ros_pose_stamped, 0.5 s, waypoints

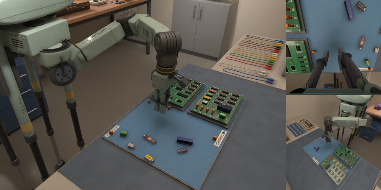R 665 48 85, 0 1 -100, -20 -98 0, 27. Base. Camera 877 -584 585, -35 75 -56, 90 43 1
pose: {position: {x: 0.6647, y: 0.0485, z: 0.0852}, orientation: {x: -0.995, y: 0.102, z: 0.003, w: 0.002}}
gripper: {position: 0.0270}
base: {forward: 0.0000, left: 0.0000, turn_left: 0.000}

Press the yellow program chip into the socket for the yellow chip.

pose: {position: {x: 0.6950, y: -0.1274, z: 0.0588}, orientation: {x: -0.993, y: 0.118, z: 0.000, w: -0.001}}
base: {forward: 0.0001, left: 0.0000, turn_left: 0.000}
